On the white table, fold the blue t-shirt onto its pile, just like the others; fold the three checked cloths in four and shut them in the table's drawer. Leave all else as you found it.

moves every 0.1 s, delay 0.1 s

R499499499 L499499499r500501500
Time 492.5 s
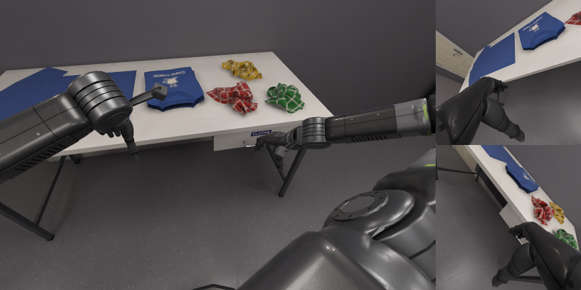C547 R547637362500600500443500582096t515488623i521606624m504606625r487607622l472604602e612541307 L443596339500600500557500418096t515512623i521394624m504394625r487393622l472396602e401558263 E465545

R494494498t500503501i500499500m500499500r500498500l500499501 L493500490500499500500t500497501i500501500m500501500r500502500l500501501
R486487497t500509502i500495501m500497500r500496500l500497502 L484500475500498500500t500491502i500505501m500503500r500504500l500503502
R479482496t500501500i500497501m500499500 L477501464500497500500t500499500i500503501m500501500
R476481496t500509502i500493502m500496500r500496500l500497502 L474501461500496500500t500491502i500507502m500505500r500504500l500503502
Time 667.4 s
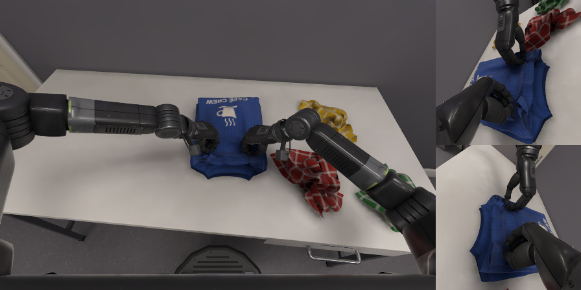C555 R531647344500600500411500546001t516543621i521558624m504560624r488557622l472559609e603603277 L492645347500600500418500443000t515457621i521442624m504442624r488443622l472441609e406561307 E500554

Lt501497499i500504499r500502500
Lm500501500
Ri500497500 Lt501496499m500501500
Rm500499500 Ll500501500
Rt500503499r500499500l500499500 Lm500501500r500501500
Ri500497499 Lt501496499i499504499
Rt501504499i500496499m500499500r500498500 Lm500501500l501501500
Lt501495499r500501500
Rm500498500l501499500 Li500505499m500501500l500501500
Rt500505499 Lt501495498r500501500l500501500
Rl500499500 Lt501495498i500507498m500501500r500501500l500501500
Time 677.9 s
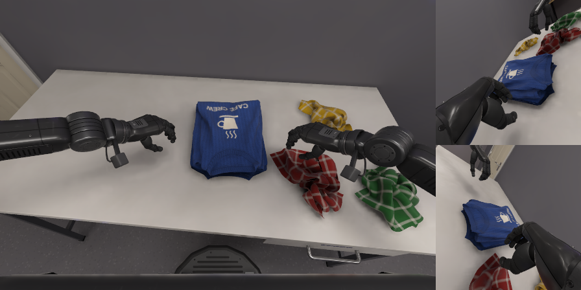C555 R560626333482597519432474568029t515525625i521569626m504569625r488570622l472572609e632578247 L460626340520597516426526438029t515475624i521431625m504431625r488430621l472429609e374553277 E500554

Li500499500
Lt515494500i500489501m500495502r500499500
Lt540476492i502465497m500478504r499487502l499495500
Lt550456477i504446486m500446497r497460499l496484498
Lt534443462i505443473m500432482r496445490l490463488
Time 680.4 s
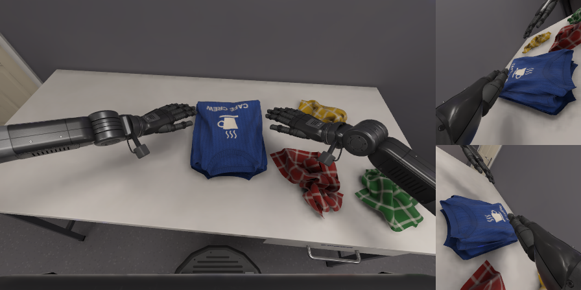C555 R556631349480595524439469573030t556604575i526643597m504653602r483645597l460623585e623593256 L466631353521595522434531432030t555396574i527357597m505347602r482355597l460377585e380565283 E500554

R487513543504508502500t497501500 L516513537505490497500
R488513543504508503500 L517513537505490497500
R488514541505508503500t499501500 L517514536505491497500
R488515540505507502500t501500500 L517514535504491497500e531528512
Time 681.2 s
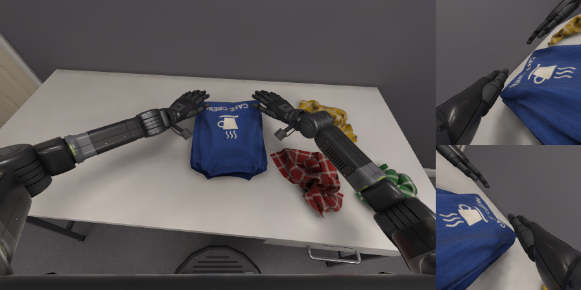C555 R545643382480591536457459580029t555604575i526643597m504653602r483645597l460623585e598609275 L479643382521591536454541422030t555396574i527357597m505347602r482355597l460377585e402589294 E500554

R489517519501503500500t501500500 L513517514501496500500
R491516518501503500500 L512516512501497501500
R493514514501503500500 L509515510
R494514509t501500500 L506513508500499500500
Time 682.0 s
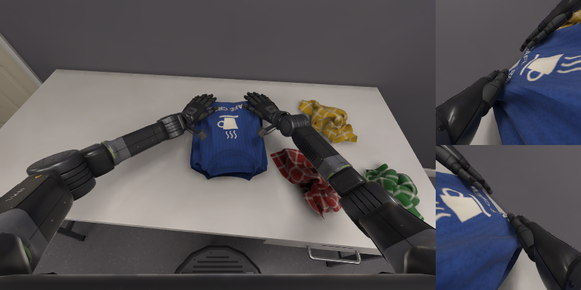C555 R540656394482591538462458583030t557603574i526643597m504653602r483645597l460623585e584610284 L486656391519591537458542419030t555396574i527357597m505347602r482355597l460377585e418598297 E500554

R500511500t499500500 L500511500
R500511500 L499511500
R499511500 L500511500
R499510500t501500500 L500510500
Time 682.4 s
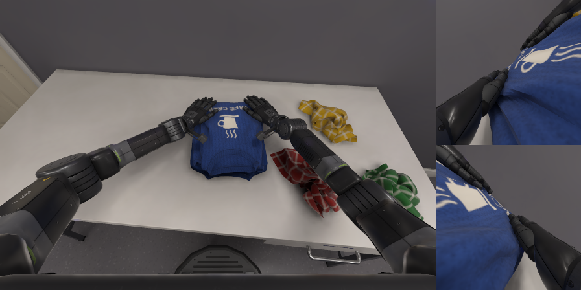C555 R540661394482591538462458583029t555604574i526643597m504653602r483645597l460623585e583610285 L486661391519591537458542419030t555396574i527357597m505347602r482355597l460377585e421600296 E500554

R500506500 L500506500
hold
Rt501499501
Ri501500501
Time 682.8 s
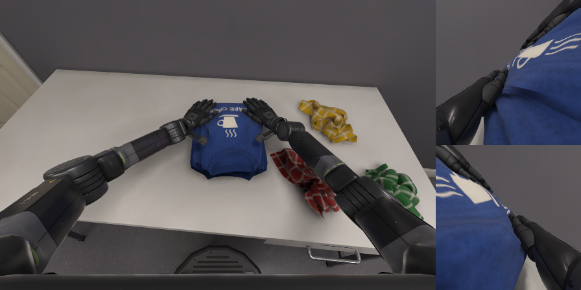C555 R540664395482591538462458582029t555604574i526644596m504653602r483645597l460623585e582609286 L486664392519591538459542419030t555396574i527356596m505347602r482355597l460377585e424601296 E500554

Lt500500501
Li499500501
Ri500500499 Lm499500500
hold
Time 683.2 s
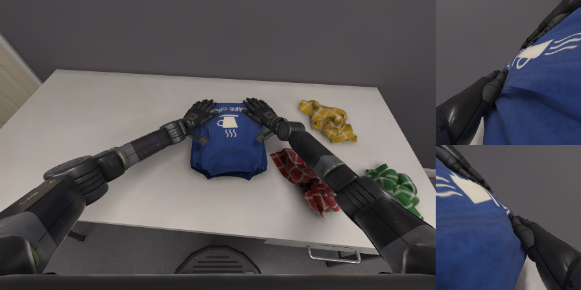C555 R540664395482591538462458582030t556604574i527644596m504653602r483645597l460623585e582609286 L486664392519591538459542419030t555396574i527356596m505347602r482355597l460377585e424601296 E500554

Ri500501498 Li500501501
Rt500500501i500501498
hold
Ri500501497 Li500501501
Rt501499501
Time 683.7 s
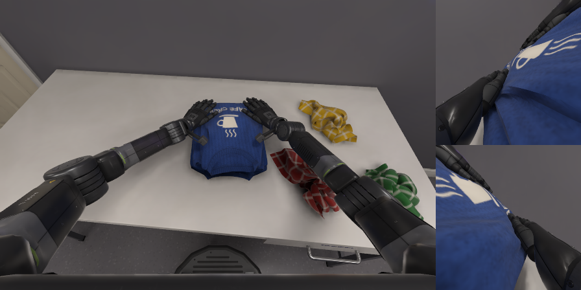C555 R540664395482591538462458582029t556604574i527643598m504653602r483645597l460623585e582609286 L486664392519591538459542419030t555396574i526356597m504346602r482355597l460377585e424601296 E500554

Rt500499501i500501496
R500502498t500500501i500502496 L499501499i500501501m501500500
R500503498499500499500i500502495 L499502499
R500504498i500500499 L499504499
R500504499t501499500i499498503 L500504499t501500500
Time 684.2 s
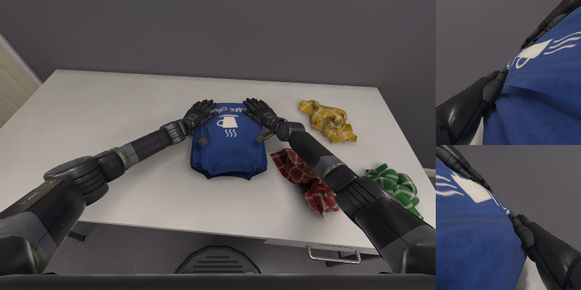C555 R540665395482591538462458583030t556604575i527645594m504653602r483645597l460623585e582609286 L486664392519591538459542419030t555396574i527356597m505346602r482355597l460377585e424602296 E500554

R500505499499500499500t500500501 L499504499499500501500
R500505499i500498504 L499505499i500502502
R500506498i500499502 L499505499t501501500m499501501
R500507498i500499502 L499506499t502501500
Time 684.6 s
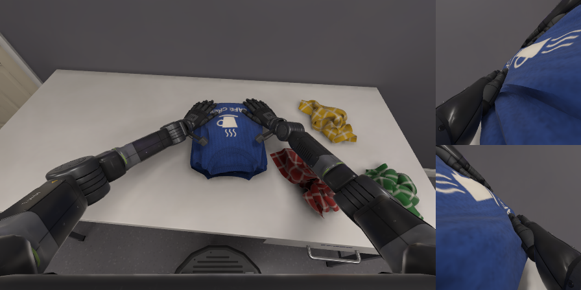C554 R540665395482591537462459583030t555604574i527644596m504654602r483645597l460623585e582609287 L486665392519591537458542419030t556396574i527356596m505346601r482355597l460377585e425602296 E500554

Rt501499502 Lt501501501m499502501
L499505499i500503503
R501506499i500498502m500499501 Lm499501502
Rt498499502r500499501 Li500503504m499501502
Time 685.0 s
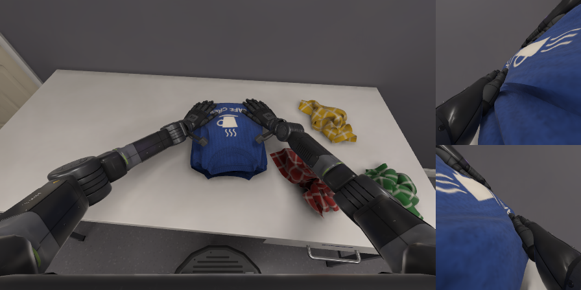C554 R539666395482591538463458583030t556605574i527644596m504654602r483645597l460623585e582609288 L486666393520591538458542420029t555396574i527356595m504347601r483355597l460377585e425602296 E500554

Lt501502501
Rt501498503
Rt503498503r499500500 Li500504504
R500498498 L498497498t501501502
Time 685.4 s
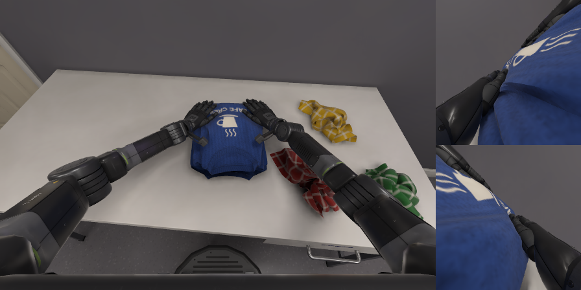C554 R540666395482591538463458583029t554604574i527643597m505653602r483645598l460623585e582608288 L486666392520591538458542420030t555396574i527356596m504347602r482355597l460377585e425602296 E500554

R501489498 L498488498t500501502m500501501
R501482499 L499480499t497499501
R500476499t502499501 L500475499t497499500
R499473498501500500500t501500500i500501499r501500500 L500472498501500500500t500499499i500499499m500499499
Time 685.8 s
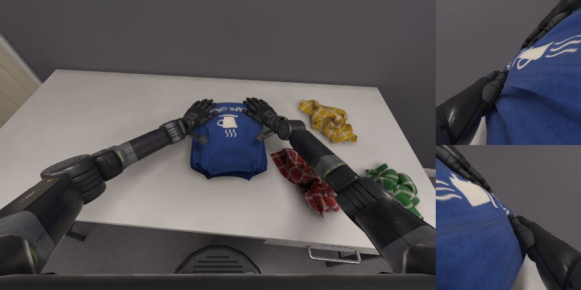C555 R540662394482591537462459583030t556603576i527643598m505653602r482645598l460623585e583609285 L486662391519591537458541419028t554397575i527359599m504348603r482355597l460377585e422600296 E500554

R500472497t499501498 L499473497t502500499i500498498e486487504
R503474494 L496474495i500497498e483484504
R507475490500499499500t499501499 L491474492500501500500t502500500e479482503
R513475483499497499500 L483475486498503501500t501500500
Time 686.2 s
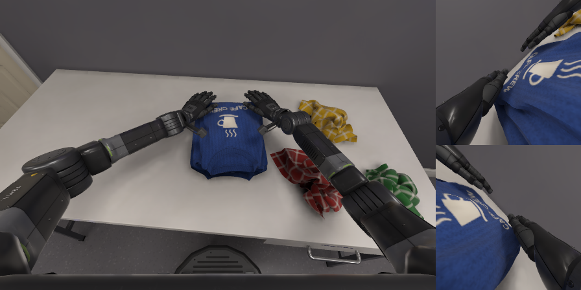C555 R540652393483591537462459583030t556603575i527643597m505653602r483645598l460623585e586610283 L485651391519591538458542419029t554396574i527357597m504347602r482355597l460377585e415595298 E500554

R519474476497495498500 L476475481497505502500i500499499
R523475470496494498500 L471475476496506502500i500499498
R524475466496494498500 L468476473496506502500
R525475466495494498500 L467476472495506502500t501500500
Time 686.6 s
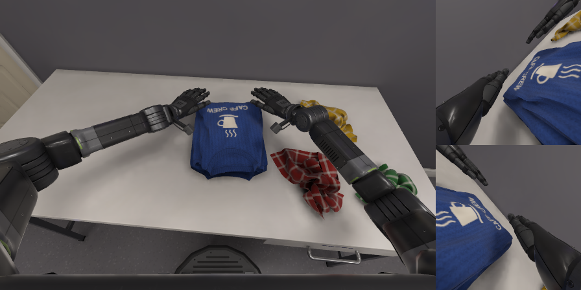C555 R547642385483593534457462582030t556604575i527643597m505653602r483645598l460623585e598607277 L477642384519592534453539421030t556396574i527356596m504347602r482355597l460377585e402584296 E500554

R526475466495494498500 L467476473495507503500i500499498
R526476467495494498500 L467475474496507503500t501500500
R526476466495494498500 L466475473496506502500
R526475467496494498500 L468476473495506502500t499500500i500498497
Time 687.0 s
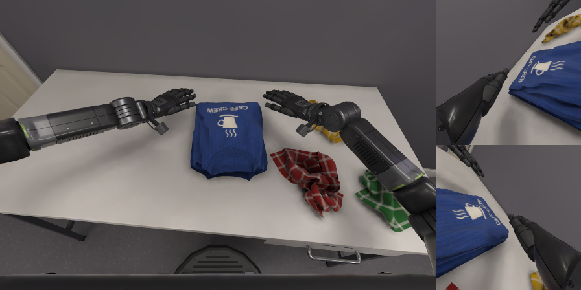C555 R558633371484595527449468580029t556604575i527643597m505653602r483645598l460623585e613599269 L463632373517595527445532423029t557396574i527358599m504347602r482355597l460377585e387568291 E500554

R525476467496495498500 L468476474495506502500t497499500e482444487
R517483477497496499500 L478482482497504502500t496499500
R508492489 L489491492t499499500
L499498498499501500500
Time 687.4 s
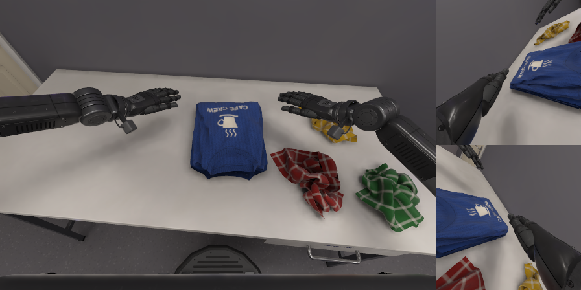C554 R567624359485596522443474578029t556604575i527643597m505653602r483645598l460623585e623589262 L451623364517596521439527426028t554396574i526359600m504347602r482355597l460377585e379550285 E500554

R500499501499500500500
hold
hold
hold
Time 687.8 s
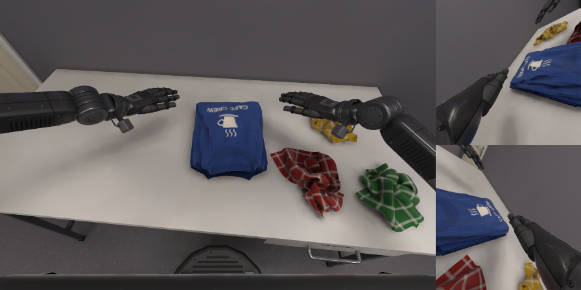C555 R567623358485597520442475578029t556604575i527643597m505653602r483645598l460623585e624589261 L451623363517597520438526426028t556396574i526359600m504347602r482355597l460377585e379548285 E500554

hold
L500499498
R500500499
hold
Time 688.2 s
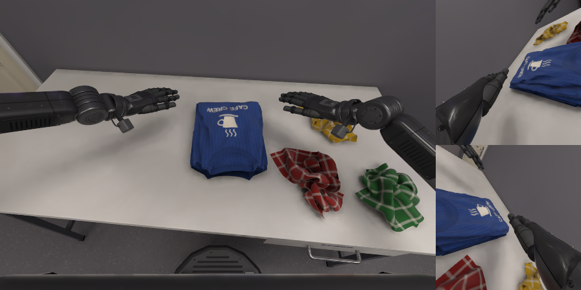C555 R567623359484597520442475578029t556604575i527643597m505653602r483645598l460623585e624589261 L451623363517596520438526426028t556396574i526359600m504347602r482355597l460377585e379548285 E500554

L500499499
hold
hold
L517506502501498500500
L532513506502495499500
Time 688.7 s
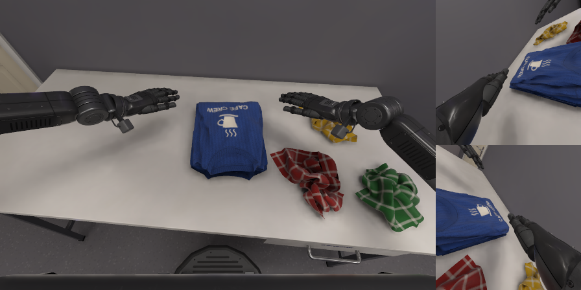C555 R567624358484597520442475578029t556604575i527643597m505653602r483645598l460623585e624589261 L451623363517596520438526426028t556396574i526359600m504347602r482355597l460377585e379548285 E500554

L541517509503493498500
R501499499 L541515511504492498500
L543516510504492498500
L543517510504492498500
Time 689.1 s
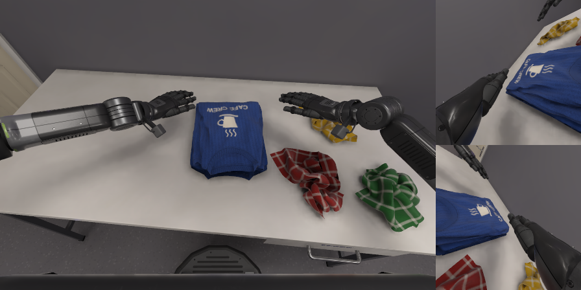C555 R568624358485597520442475578029t556604575i527643597m505653602r483645598l460623585e624589261 L468630367516595525446530421028t556396574i526359600m504347602r482355597l460377585e385566290 E500554

L543517509504493498500
L543517509504493498500e536535512
L543517509504493498500e539533511
L542516509504493498500e541531509
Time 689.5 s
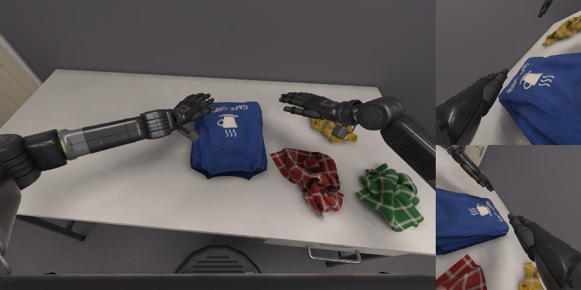C555 R568624358484597520442475578029t556604575i527643597m505653602r483645598l460623585e624589261 L485638371516594531455535418028t556396574i526359600m504347602r482355597l460377585e398582295 E500554

L541518508504493498500e543531506
L538516508504493498500e542527504
L532518506503494498500
L524519504503495499500
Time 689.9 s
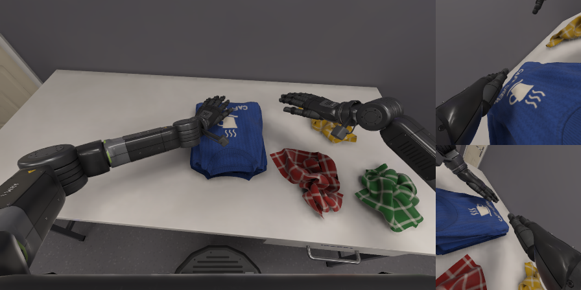C555 R568624358484597520442475578029t556604575i527643597m505653602r483645598l460623585e623589261 L501645375515592536464540416028t556396574i526359600m504347602r482355597l460377585e415594298 E500554

L516520502
L511519501502498499500
L507518500501498499500
L506517499
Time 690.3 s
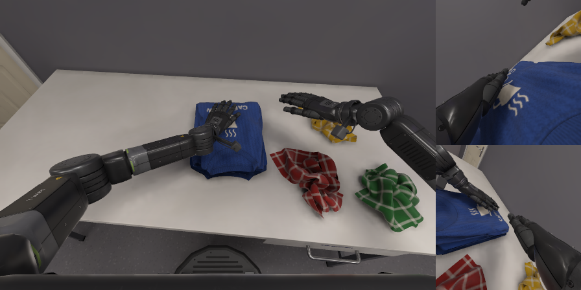C555 R567624358484597520442475578029t556604575i527643597m505653602r483645598l460623585e623589261 L508653377515591539468542415028t556396574i526359600m504347602r482355597l460377585e425601297 E500554

L503512500501499500500
L501510499
L499508500
L499508500
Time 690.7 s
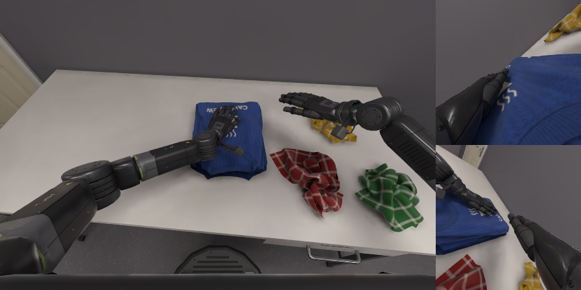C555 R567624358484597520442475578029t556604575i527643597m505653602r483645598l460623585e623589261 L509659377514591540469542415028t556396574i526359600m504347602r482355597l460377585e430604295 E500554

L500508500e505501500
L500508499
L499508500
L499508499
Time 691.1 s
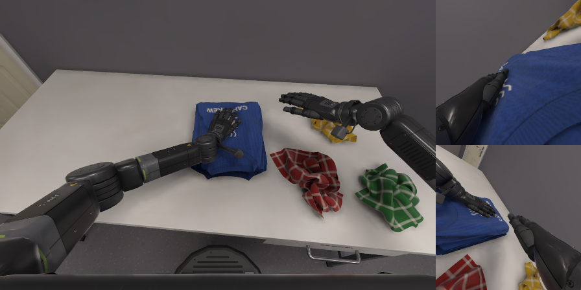C555 R567624358484597520442475578029t556604575i527643597m505653602r483645598l460623585e623589261 L509662377514591540469542415028t556396574i526359600m504347602r482355597l460377585e432605295 E500554

L499505499i501497496
Li501497495
Li501496495
Li501497494
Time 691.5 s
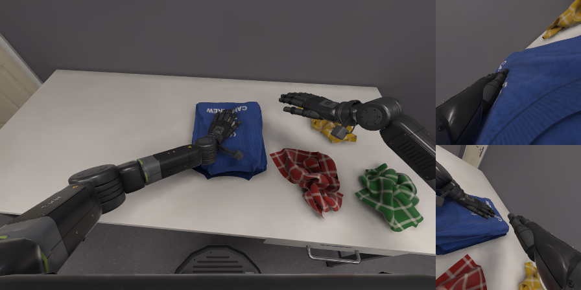C555 R567624358484597520442475578029t556604575i527643597m505653602r483645598l460623585e623589261 L509664377515590540469543415029t556396574i526357598m504346602r483355597l460377585e433607294 E500554

Li501497495r500500501
L499499499i501497494
L499492499i501497493
L499483499499500500500i501496492
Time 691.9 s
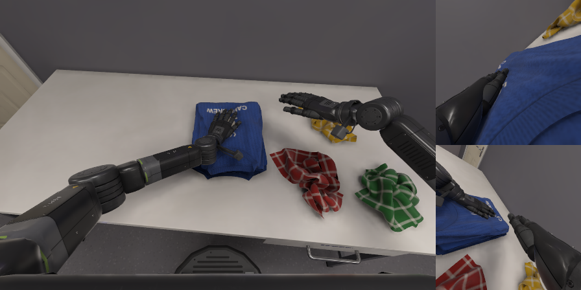C555 R567624358484597520442475578029t556604575i527643597m505653602r483645598l460623585e623589261 L509664377514590540469543415030t556396574i527355595m504346601r482355597l460377585e433607294 E500554

L499477499i500500499
L499476499i500502503
L498476498499500500500i499505507e491487509
L497476497i499503505
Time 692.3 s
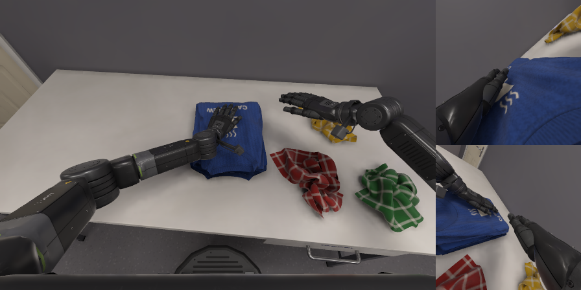C555 R567624358484597520442475578029t556604575i527643597m505653602r483645598l460623585e623589261 L509656377514591539469542415030t556396574i527354593m504347602r483355598l460377585e429604296 E500554

L491476496499500501500
L485477493498501501500
L476477490497501501500
L470478486496502501500
